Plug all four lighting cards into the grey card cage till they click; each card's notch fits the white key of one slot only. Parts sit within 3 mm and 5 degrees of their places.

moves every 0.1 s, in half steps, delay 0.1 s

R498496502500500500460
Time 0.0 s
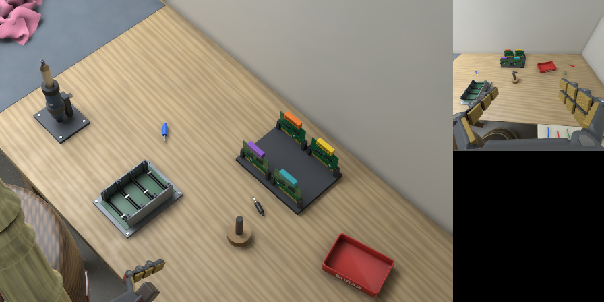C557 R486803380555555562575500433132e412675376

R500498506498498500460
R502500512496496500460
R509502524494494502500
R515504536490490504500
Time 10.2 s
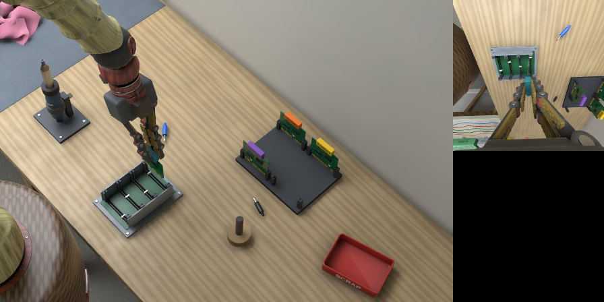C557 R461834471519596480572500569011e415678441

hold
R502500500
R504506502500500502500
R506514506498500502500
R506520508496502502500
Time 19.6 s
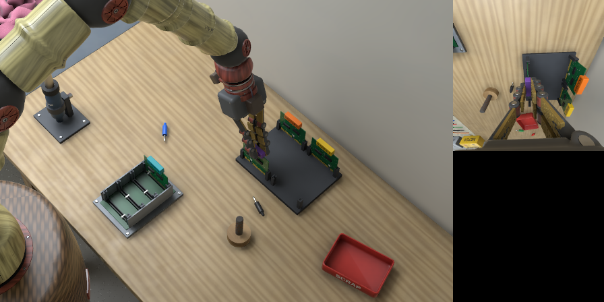C557 R518849483523594476572500569011e449703455

R498462498
R496448496
R488434492
R474428489
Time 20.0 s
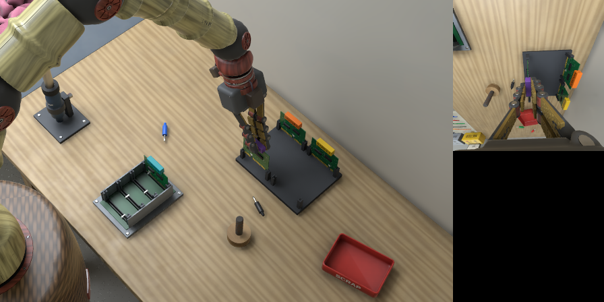C557 R518842483523594476572499569011e446699453

R447434482500500502500
R423448472
R409466465500502502500
R403480463502502504500
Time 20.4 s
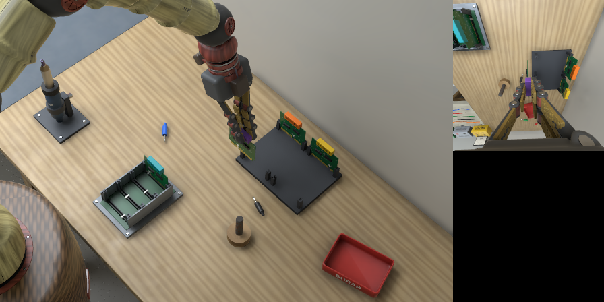C557 R507829480523595477572499569011e436688446

R401492465
R401498465502500504500
R401500465
R399498463502502504500
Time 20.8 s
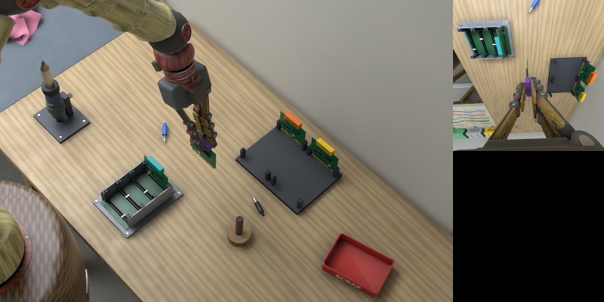C557 R486826472522595479572499569011e423680439

R399498463502502504500
R403498463
R413502469500500504500
R423508472502500504500
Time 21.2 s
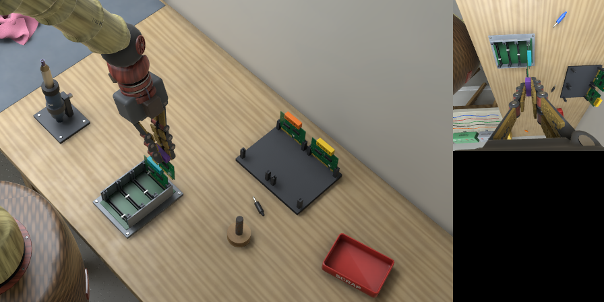C557 R465826465521596480573499569011e411675431

R439514478
R453518483
R468524489
R482526493
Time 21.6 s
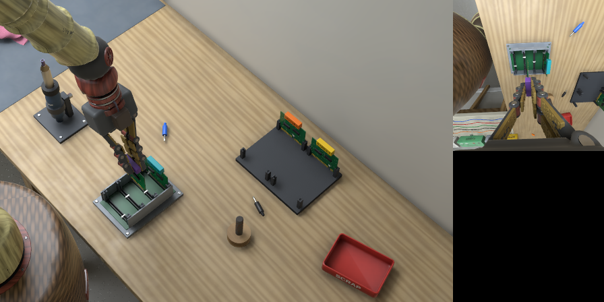C557 R451829460520596480573499569011e405674428

R490524494
R496520498
R498514498
R498508498
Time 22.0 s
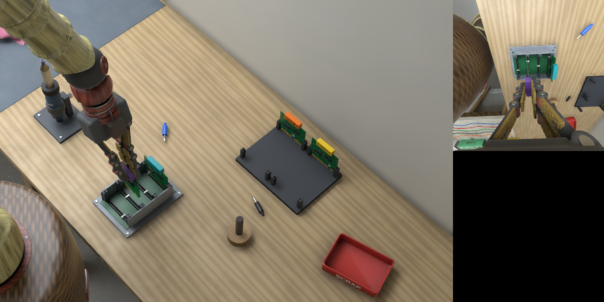C557 R449835459519596480573500569011e407677432

R498502498
hold
hold
R498500498
